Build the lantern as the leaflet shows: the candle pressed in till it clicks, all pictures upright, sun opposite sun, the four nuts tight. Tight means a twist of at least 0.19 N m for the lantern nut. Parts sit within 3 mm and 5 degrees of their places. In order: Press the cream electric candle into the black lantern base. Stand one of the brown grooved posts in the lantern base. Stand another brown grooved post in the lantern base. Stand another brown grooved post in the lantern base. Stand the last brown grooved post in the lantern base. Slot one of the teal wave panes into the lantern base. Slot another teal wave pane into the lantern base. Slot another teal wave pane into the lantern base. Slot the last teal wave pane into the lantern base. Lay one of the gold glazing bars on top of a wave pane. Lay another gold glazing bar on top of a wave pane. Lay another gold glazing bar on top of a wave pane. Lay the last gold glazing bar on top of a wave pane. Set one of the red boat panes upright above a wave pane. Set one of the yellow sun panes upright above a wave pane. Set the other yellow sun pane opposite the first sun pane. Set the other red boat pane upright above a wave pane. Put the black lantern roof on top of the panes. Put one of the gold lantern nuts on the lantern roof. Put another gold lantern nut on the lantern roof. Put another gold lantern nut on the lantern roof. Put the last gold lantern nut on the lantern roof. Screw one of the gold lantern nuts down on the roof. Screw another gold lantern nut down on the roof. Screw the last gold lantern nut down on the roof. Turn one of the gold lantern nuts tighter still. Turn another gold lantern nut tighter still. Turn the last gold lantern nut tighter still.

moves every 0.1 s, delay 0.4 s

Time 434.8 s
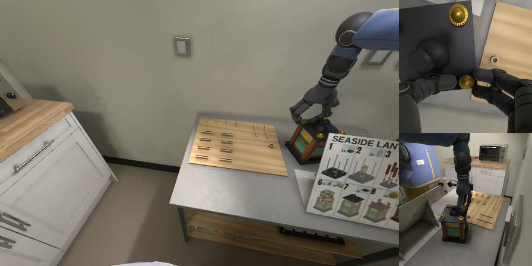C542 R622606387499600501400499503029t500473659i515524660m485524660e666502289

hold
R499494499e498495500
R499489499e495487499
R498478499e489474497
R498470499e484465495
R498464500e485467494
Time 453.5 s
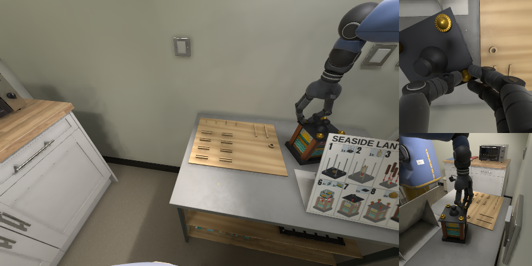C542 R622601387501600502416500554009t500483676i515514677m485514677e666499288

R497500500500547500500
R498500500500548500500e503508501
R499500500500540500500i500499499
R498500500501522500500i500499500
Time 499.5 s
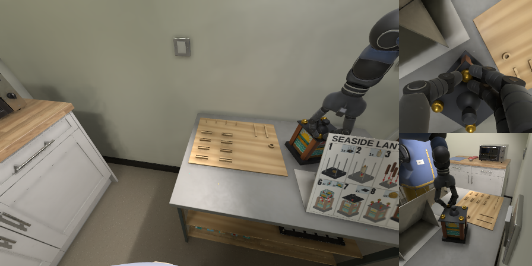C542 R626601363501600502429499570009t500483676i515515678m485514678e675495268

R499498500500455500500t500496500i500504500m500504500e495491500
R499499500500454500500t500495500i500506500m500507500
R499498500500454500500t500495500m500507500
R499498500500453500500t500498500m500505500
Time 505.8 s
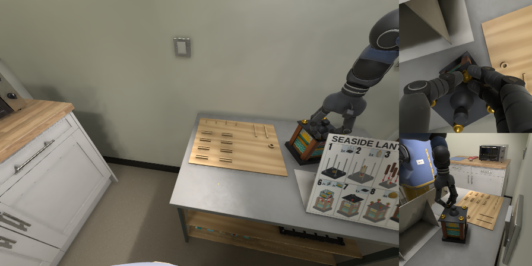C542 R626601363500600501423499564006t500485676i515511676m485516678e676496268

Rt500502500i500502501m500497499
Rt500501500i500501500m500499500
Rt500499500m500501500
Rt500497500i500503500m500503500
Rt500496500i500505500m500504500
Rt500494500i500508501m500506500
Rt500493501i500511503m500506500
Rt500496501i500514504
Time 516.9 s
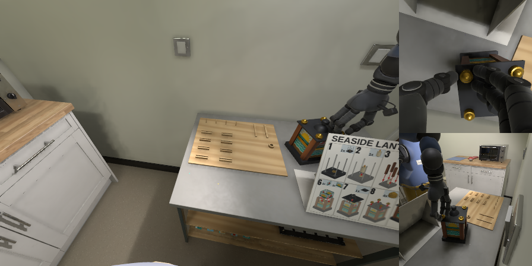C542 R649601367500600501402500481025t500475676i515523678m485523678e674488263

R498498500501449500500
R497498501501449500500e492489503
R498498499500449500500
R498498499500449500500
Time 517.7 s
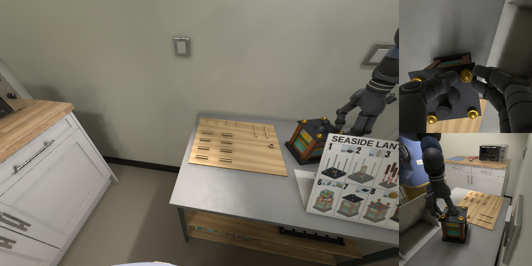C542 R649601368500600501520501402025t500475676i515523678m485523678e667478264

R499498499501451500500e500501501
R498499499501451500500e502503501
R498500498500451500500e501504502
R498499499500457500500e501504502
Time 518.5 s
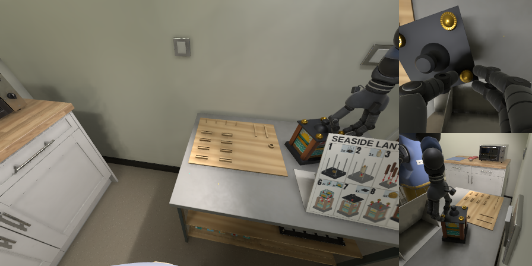C542 R649601367500600501600500499024t500476676i515523678m485523678e663473265

Rt500504500i500495500m500495500
Rm500495500
Rt500504500i500495500m500495500
Rt500499500i500495500m500495500
Rt500499500i500495500m500495500
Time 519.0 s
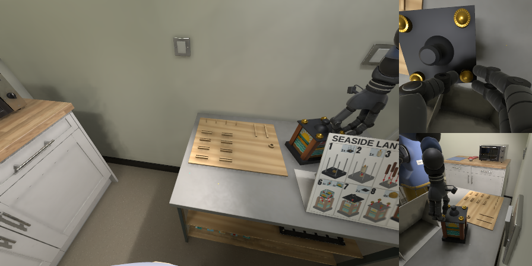C542 R649601367500600501600500501022t500477676i515521678m485521678e663473265

Rt500503499i500498499m500499499
Rt500508498i500497498m500497498
Rt500511496i500495497m500495497
R498499500500514499500i500494498m500494498e517523500
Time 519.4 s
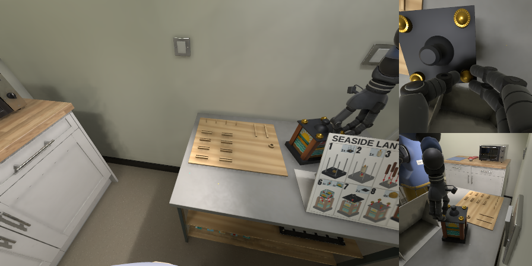C542 R649601367500600501600500501016t500478677i515517679m485516679e663473264

R498499500500534499500t500509497i500493498m500494498e529541499
R500500499500547500500t500504499
R500501500500551500500t500499501i500498499m500498499
R499501500500552500500m500499500
R499501500500552500500i500501500e507515502
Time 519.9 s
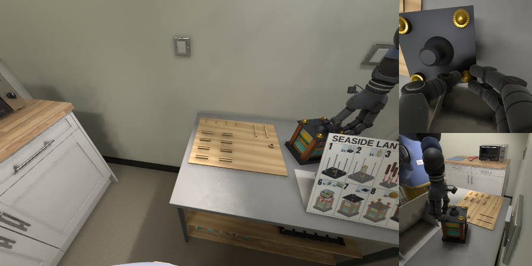C542 R649601367501600501599499487008t500485674i515515677m485515677e670481264

R500501499500552500500m500499500
R500501499500550500500
R500501499500548500500e503507502
R499501499499547500500e500502503
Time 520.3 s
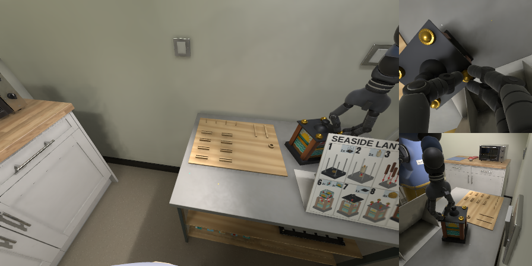C542 R649601368500600501565501424006t500484675i515513676m485513677e674488264

R499501499499548500500
R500501499500550500500t500501500i500499500e505511501
R500501499500551500500
R499501498500552500500
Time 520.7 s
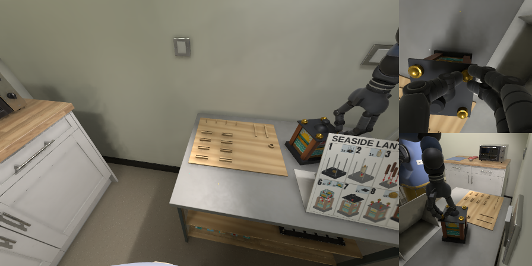C542 R649600368500600501500501400007t500484675i515513676m485513677e675490263

R499501498500551500500e505512501
R499501498500550500500
R499501498500550500500e504510502
R499501498500550500500
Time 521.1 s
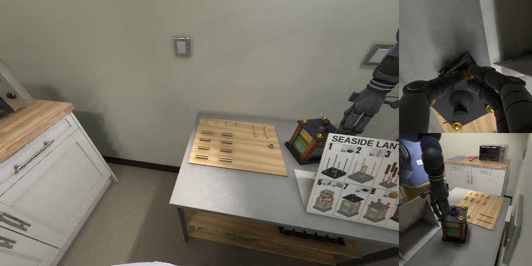C542 R650600368500600501434501425007t500484675i515513676m485514677e677494263

R498501498499549500500
R498501498499549500500e503510503
R498501498500550500500
R498501498500550500500e504509500
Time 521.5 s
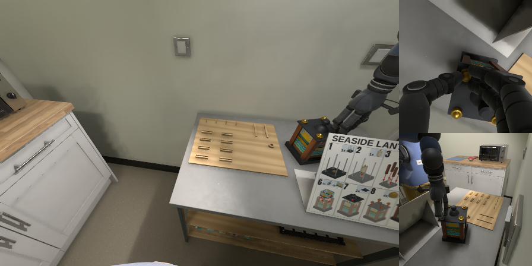C542 R650601367500600502401501487007t500484675i515513677m485514677e679497263

R498501498500550500500
R497501499500549500500e503508501
R497501499500548500500
R497501499500546500500e502507501
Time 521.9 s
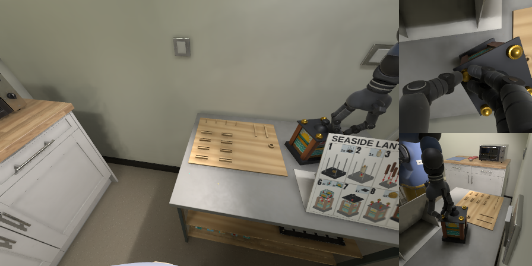C542 R650601367501600501417500555007t500484675i515513676m485513677e680500263

R498501499500546500500i500500501m500498500e498496500
R497500499500545500500e498494500
R497501499500544500500
R498501499500531500500t500502500
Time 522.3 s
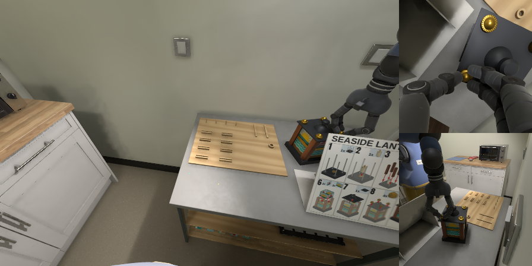C542 R649601367501600501479499598007t500484675i515513676m485513677e680503264

R499501499500514500500m500497499
hold
hold
Re498496500
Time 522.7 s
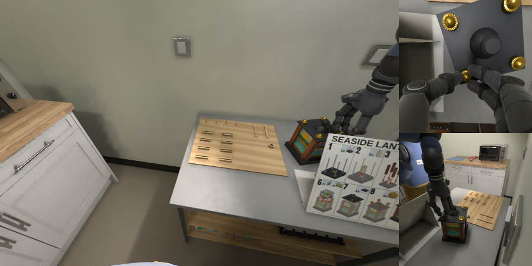C542 R649601367501600501533499594007t500484675i515513677m485514677e680502264

R498500499500497500500t500501500m500499500e495489500
R498499499500482500500t500499500m500501500e494486499
R499499499500466500500t500498500i500502500m500502500
R500500499500457500500t500496500i500504500m500504500e497492499
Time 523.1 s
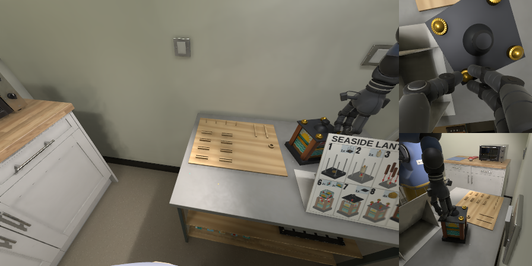C542 R649601367501600501539499592007t500484676i515513677m485513677e680501264

R500500499500454500500t500496500i500505500m500505500
R499499499500452500500t500494500i500507500m500508500e497493500
R499499500500451500500t500495500i500506500
R499497500500451500500t500498501m500504501e496493501
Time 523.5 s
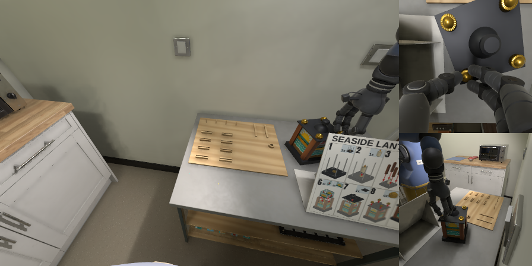C542 R649600367501600501507499600010t500482676i515514678m485514677e678495263

R498498500500452500500i500505501
R498498501500454499500i500505502e495493502
R499499500500455499500i500501501e499499502
R499498500500453500500
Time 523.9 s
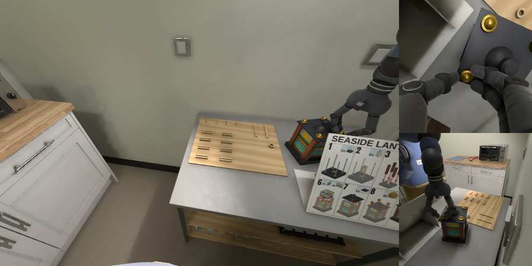C542 R649601367500600501442499581022t500476676i515519677m485522677e676492262

R498499500500450500500
R498499501500449500500m500504501e494492503
R498499500500449499500t500499500m500501500
R498498500500449499500
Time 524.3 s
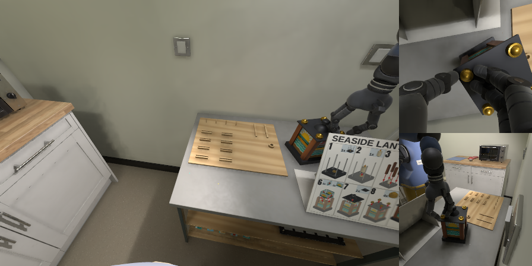C542 R650601367500600501404500527022t500477677i515524679m485519677e675490262

R499498500500449500500e494491502
R499498500500449500500
R498498500500449500500e493489502
R498498500500449500500
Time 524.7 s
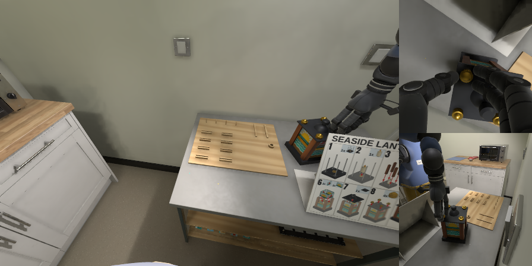C542 R649601367500600501411501455024t500476677i515523678m485523678e673486263

R498498500500449500500e493490502
R498499499500449500500
R498498499501449500500e491488502
R498498499501449500500
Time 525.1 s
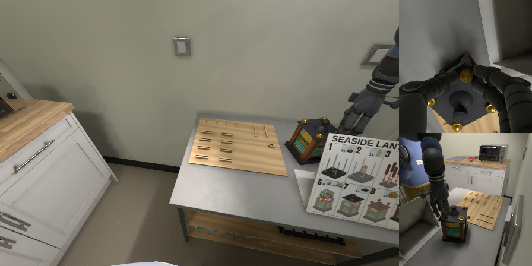C542 R649601368500600501465501406025t500476677i515523678m485522678e669481264

R498498498500449500500
R498498498500450500500
R498498499500451500500e497498502
R498500498500451500500e501503502
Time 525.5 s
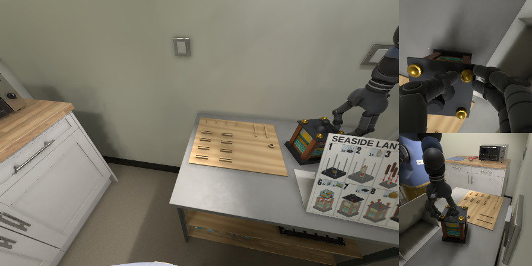C542 R649601368500600501537501407025t500476677i515523678m485522678e665475264

R498500499500451500500e502504502
R498500499500459500500
R498499499500477500500e502504502
hold
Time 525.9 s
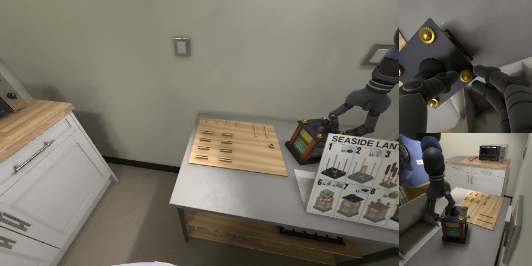C542 R649601367500600500590500455024t500476677i515523678m485522678e663473265

hold
Rt500503500i500497500m500498500
Rt500505500i500494500m500495500
Rt500505500
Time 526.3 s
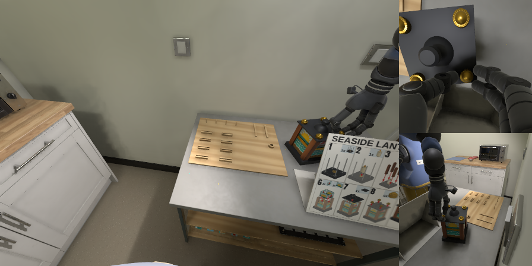C542 R649601367500600500600500501024t500476677i515523678m485522678e664473265

Rt500505500i500494500m500495500
Rt500501500i500494500m500495500
Rt500502499i500498499m500499500
Rt500506498i500496498m500497499
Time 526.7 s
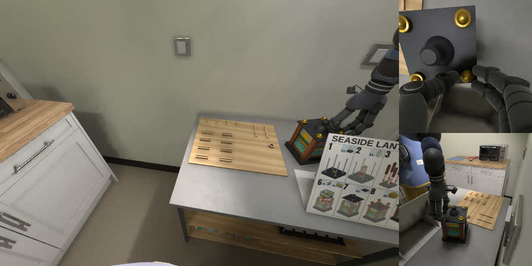C542 R649601367500600500600500501018t500479677i515519679m485520678e664473265

Rt500510496i500493496m500495497
R499499499500501500500t500511496i500492497m500494497
R499499500500516500500i500491497m500494498e517524499
R499499500500536499500e528540498
R500500500500548500500t500506498i500493498m500496499
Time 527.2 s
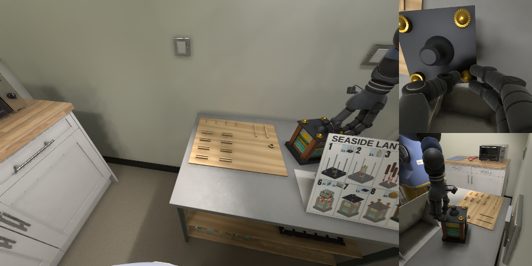C542 R649601367500600500600500501013t500481677i515517679m485517678e664473265

R500500500500551500500t500502500i500497499m500499500
R499500500500552500500
R499501500500552500500e506514502
R500501500500551500500
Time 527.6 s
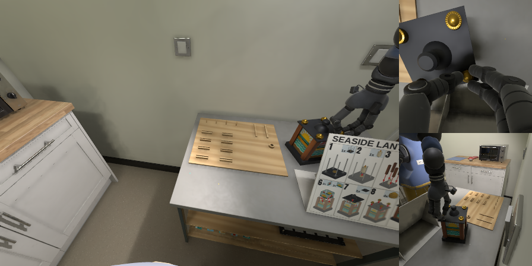C542 R649601367500600501595500468007t500485675i515514677m485514677e671484264

R500501499499549500500
R500501499499547500500e504509503
R499501499500547499500t500503499i500499500e501503502
R499501499500549499500
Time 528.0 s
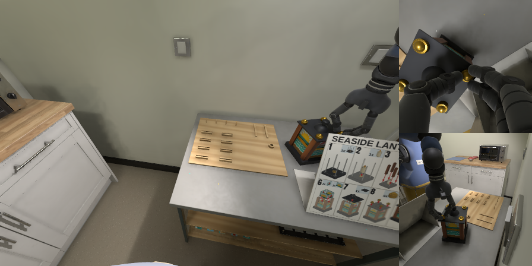C542 R649601368500600501548501412007t500484676i515514677m485514677e674489263

R499501498500550500500e504509501
R499501498500551500500
R499501498500552500500
R499501498500551500500e505513502
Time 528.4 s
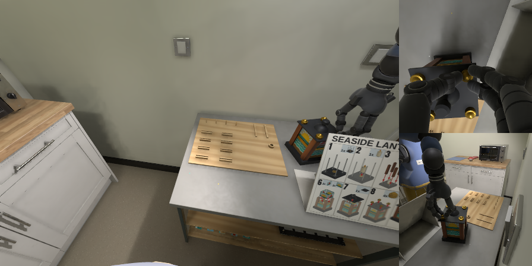C542 R649601368500600501481501402008t500484676i515514677m485514677e675491263

R498501498500550500500
R498501498499549500500e504510502
R498501499500549501500
R498501499500549500500e504510502
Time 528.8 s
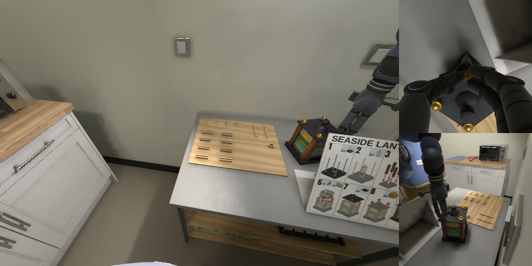C542 R650601368500600502420501440008t500484676i515514678m485514677e677495263

R498500498500550500500
R497500499500550500500e503509502
R497501499500549500500
R497500499500549500500e503509502
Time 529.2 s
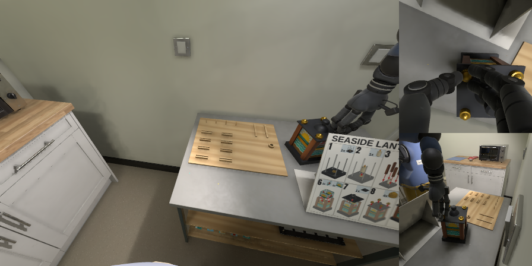C542 R650601367500600501400500507008t500484676i515514678m485514677e679498263

R497501499500549500500
R497501500500548500500e503508501
R497500500500546500500
R497500500501546500500e498495500
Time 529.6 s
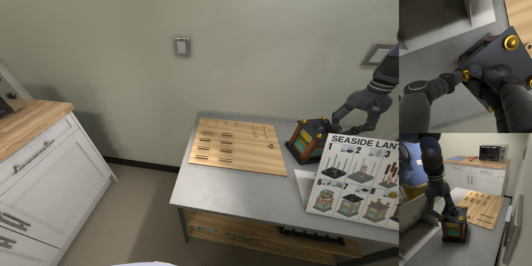C542 R650601367501600501429500570008t500484676i515514678m485514677e680501263

R497501500501546500500e497493499
R497500500501543500500
R498501500500529500500
hold
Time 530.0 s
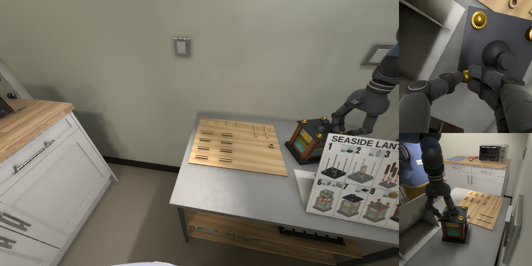C542 R649601367501600500489500599008t500484676i515514677m485514677e680502264

hold
hold
R498500500t500502499e499497500
R498499500500497500500t500501500i500499500m500499500e496490500
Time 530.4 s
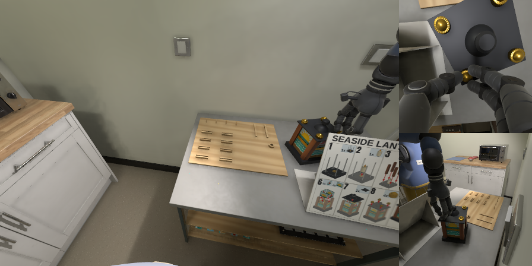C542 R649601367501600501538499592007t500484676i515513677m485514677e680501264

R499499500500483500500t500499500i500501500m500501500e494486500
R499498500500467500500t500497500i500503500m500503500
R499498499500457500500t500496500i500505500m500505500e497492499
R499499499500453500500t500494500i500507500m500506500
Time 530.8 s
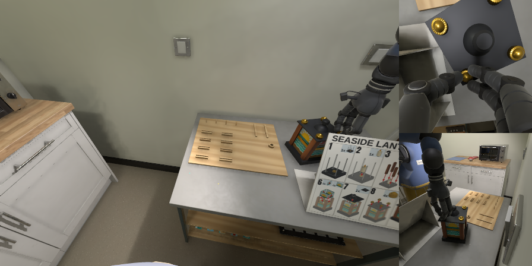C542 R649601367501600501538499592008t500484676i515513677m485514677e679499264

R499498499500452500500t500494500e497493499
R499498500500451500500t500497500m500504501
R499497500500451500500i500502500e496492500
R498499500500452500500i500504501
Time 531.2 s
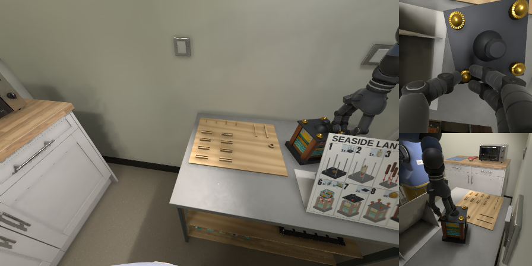C542 R649601367501600501491500600015t500480676i515517678m485517677e677495263

R498499501500453500500i500504501e496493502
R500499500500454500500i500502501e499499501
R499498500500453500500
R498499500500450499500m500505501
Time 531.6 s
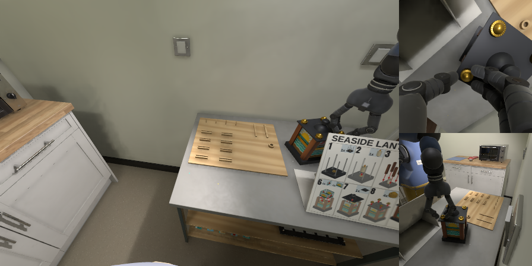C542 R649601367500600501428500570023t500476676i515521677m485522678e675491263

R497498501501449499500i500499500m500505501e495492503
R498499500500449500500m500502500
R499498500500449500500m500500501
R499498500500449500500m500499500e494491502
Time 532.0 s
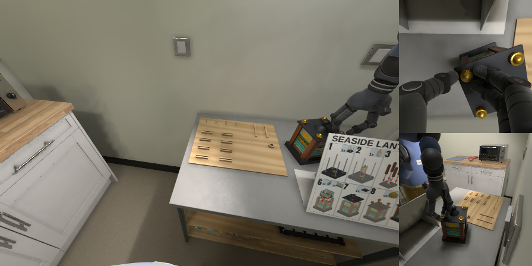C542 R650601367500600501400500509024t500476676i515523678m485521678e674489263

R498498500501449500500
R498498500501449500500e492489502
R498498500500449500500
R498498500500449500500
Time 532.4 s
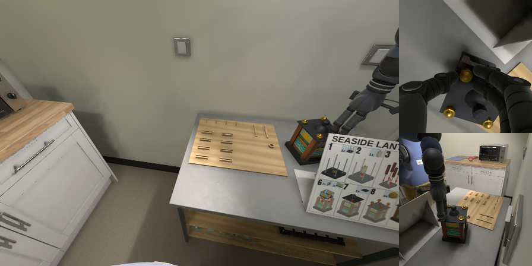C542 R650601367500600501421500439025t500476676i515522678m485523679e672485263

R498499499500449500500e492490503
R498498499501449500500
R497497499501449500500
R498498498500450500500e491489503
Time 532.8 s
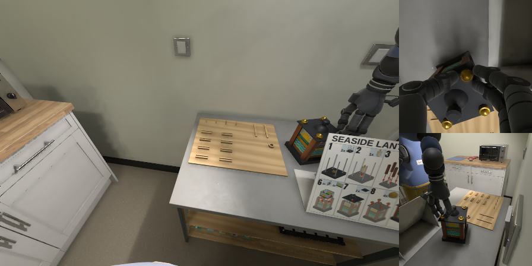C542 R649601368500600500483500401024t500476676i515522678m485523678e668480264

R498498499500450499500
R498499499500451499500e497497503
R498500498500451500500e503504501
R499501499500451500500t500499501e503505501
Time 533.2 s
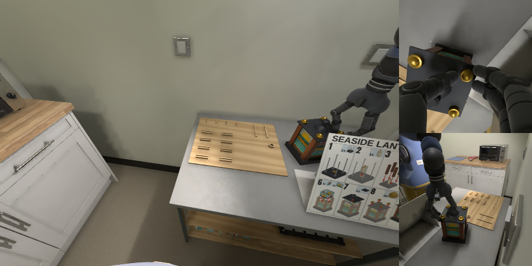C542 R649601368500600500561500421024t500476676i515522678m485523678e664474265

R499500499500459500500
R498499499500477500500e502504502
hold
hold
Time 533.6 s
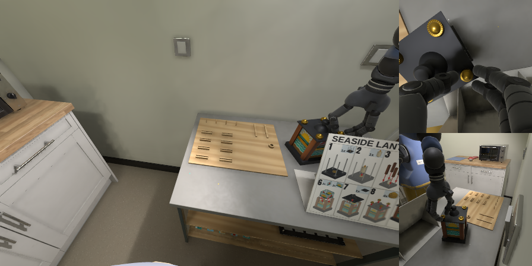C542 R649601367500600501598500481024t500476676i515522678m485523678e663473265

R499499499
Rt500506500i500495500m500495500
hold
Rt500506500i500494500m500495500
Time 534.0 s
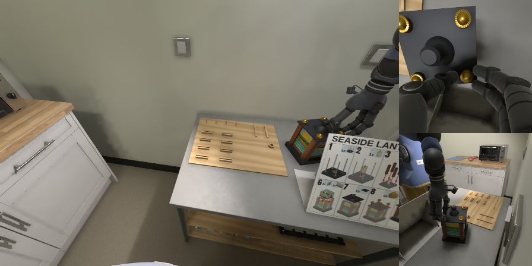C542 R649601367500600501600500501024t500476677i515522678m485523678e664473265

Rt500501500i500494500m500495500
Rt500502499i500499499m500499499
Rt500506497i500497498m500497498
Rt500511496i500495497m500494497
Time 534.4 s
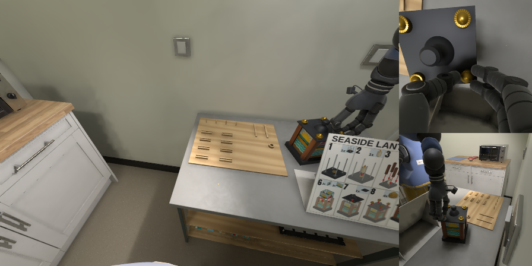C542 R649601367500600501600500501015t500480678i515517679m485518679e664473265

Rt500512496i500493498m500493498
R499498499500507500500i500493498e509513501
R499499500500526500500e524535499
R500501500500543500500t500506498i500495498m500497499e526540499
R501502500500550500500t500501500i500498500
